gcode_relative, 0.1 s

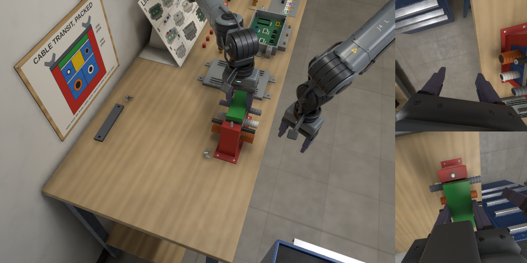R 421 -24 179, 7 8 -99, 19 98 9, 49. L 490 151 121, 0 0 -100, -58 -81 0, 70. Base. Camera 1047 -57 894, -57 -9 -81, -15 99 0

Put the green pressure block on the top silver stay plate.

T1 G91 G1 X0.1 Y-0.4 Z-1.7 A0.2 B0.3 C0.0 S39.5
